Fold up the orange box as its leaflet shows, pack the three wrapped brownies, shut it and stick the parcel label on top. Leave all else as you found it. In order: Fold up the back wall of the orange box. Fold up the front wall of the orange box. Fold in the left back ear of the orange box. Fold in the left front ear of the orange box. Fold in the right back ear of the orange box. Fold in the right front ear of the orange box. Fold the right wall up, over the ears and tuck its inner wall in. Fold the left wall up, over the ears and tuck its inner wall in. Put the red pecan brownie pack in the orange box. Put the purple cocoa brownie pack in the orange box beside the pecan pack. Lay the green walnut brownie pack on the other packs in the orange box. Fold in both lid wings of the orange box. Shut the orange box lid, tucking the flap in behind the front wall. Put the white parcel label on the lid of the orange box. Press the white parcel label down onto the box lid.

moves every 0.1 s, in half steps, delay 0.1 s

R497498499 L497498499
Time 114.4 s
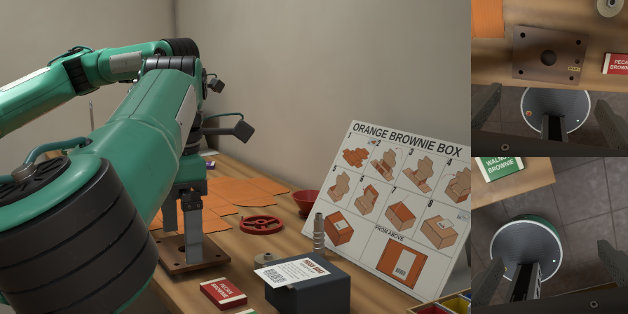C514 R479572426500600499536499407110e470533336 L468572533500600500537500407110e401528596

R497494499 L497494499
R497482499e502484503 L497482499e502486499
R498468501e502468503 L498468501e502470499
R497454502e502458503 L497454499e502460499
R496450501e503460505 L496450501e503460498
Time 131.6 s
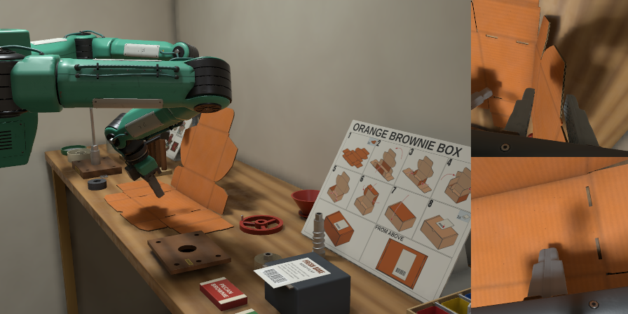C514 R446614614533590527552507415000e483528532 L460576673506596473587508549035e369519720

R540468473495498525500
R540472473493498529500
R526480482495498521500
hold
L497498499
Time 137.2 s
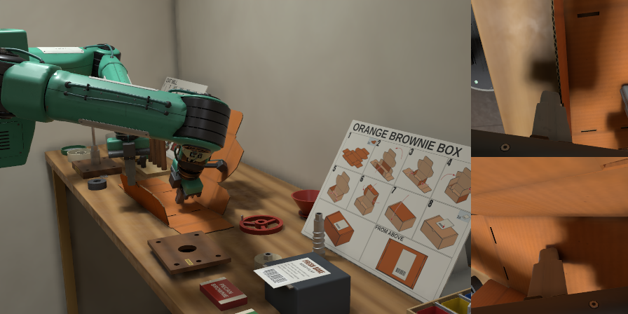C514 R455624629471581551541559430000e481547516 L425609622502600496597499524000e388532708

L546520532481500486500
L539528529478500486500
L534534525477500487500e455534526
L525538519478500486500e457536522
L516534516481500486500e461534517
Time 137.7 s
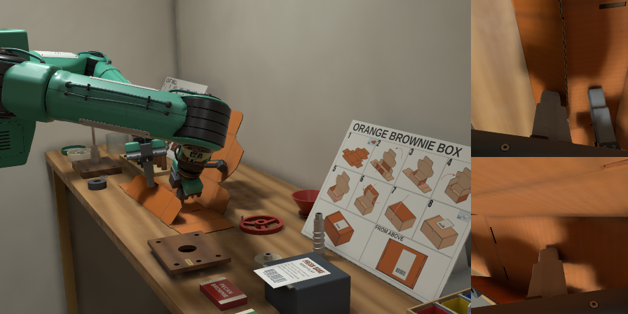C514 R455624629471581551541558430000e481547516 L436615629512597477597493524000e377539715

L497512509494498495500e479508512
L477490506508498504500e499486503
L451468506518496512500e507468500
L433452512519492514500e497458507
L429446527513486513500e475458517
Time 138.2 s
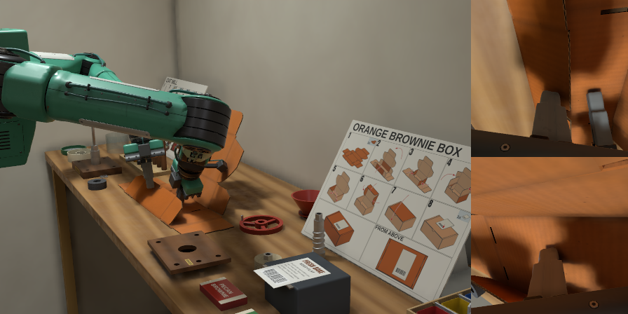C514 R455624629471581551541559430000e481547516 L430612630513597479596493526000e374535717

L434446545510480510500e451460528
L455450562503478508500e435462532
L476454575499480506500e423468536
L490458582495482503500
L498458583494482502500
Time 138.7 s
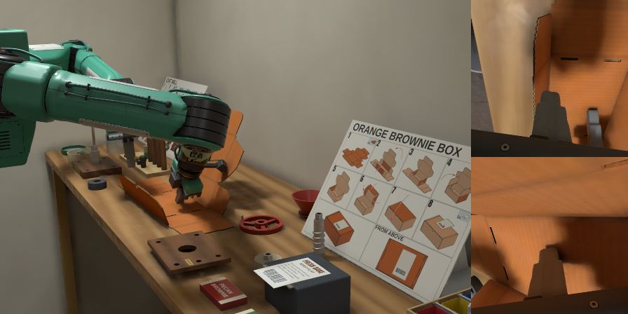C514 R455624629471581551541558430000e481547516 L419600645509598485591498541000e356526726

L502464574496484501500
L502470559496488501500
L500484532
L501494512500496500500
hold
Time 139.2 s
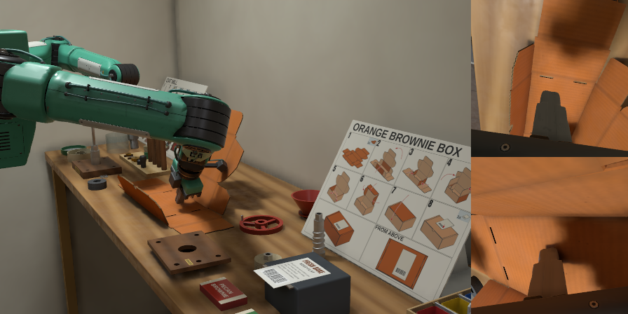C514 R455624629471581551542558430000e481547516 L419593659511598481586500551000e344525729

hold
L516502523494500499500
L534506547489502495500
L550514563484500494500e485512503
L559522569484500494500
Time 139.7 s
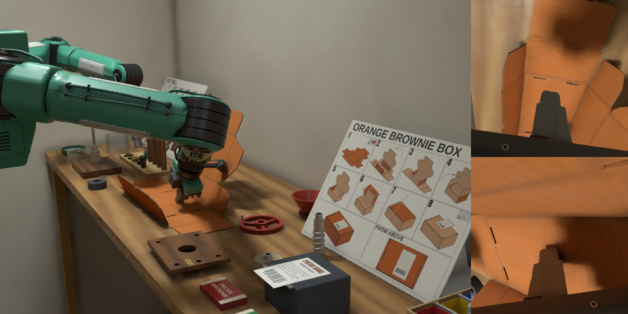C514 R455624629471581551542558430000e481547516 L424594665513596477586501551000e341526729

L568528568483500492500
L570534561483500492500
L573536557481500493500
L572540553481500493500
L567554532478500489500
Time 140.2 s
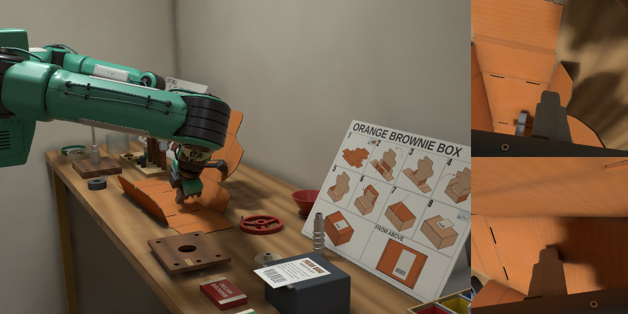C514 R455624629471581551542558430000e481547516 L442602682517590461586505550000e346535728

L563566503475498485500
L554568473477498487500e540558480
L540558451481498489500
L491534451492500491500
L446510459500500490500
